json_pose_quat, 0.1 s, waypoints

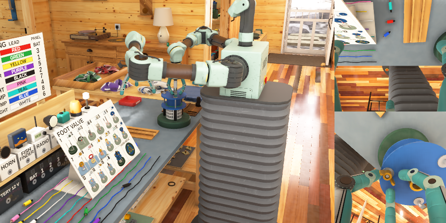R 421 -164 981, 0 0 -100, 28 -96 0, 35, tips 0 -26 147, 22 12 147, -22 13 147. L 512 136 1083, 0 0 -100, 48 -88 0, 142, tips 0 88 144, 76 -44 143, -76 -44 143. Base. Camera -229 1597 1601, 35 -86 -36, -93 -37 -1
{"right": {"position": [0.421, -0.164, 0.981], "rotation": [0.001, 0.990, 0.140, -0.002], "gripper": 0.035, "thumb": [0.000, -0.026, 0.147], "index": [0.022, 0.012, 0.147], "middle": [-0.022, 0.013, 0.147]}, "left": {"position": [0.512, 0.136, 1.083], "rotation": [0.002, -0.968, -0.250, 0.001], "gripper": 0.142, "thumb": [0.000, 0.088, 0.144], "index": [0.076, -0.044, 0.143], "middle": [-0.076, -0.044, 0.143]}, "base": [0.000, 0.000, 0.000]}

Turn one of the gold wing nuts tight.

{"right": {"position": [0.418, -0.162, 0.981], "rotation": [0.001, 0.983, -0.185, -0.001]}, "left": {"rotation": [0.002, -0.968, -0.250, 0.002], "thumb": [0.000, 0.089, 0.143], "index": [0.076, -0.043, 0.144]}}
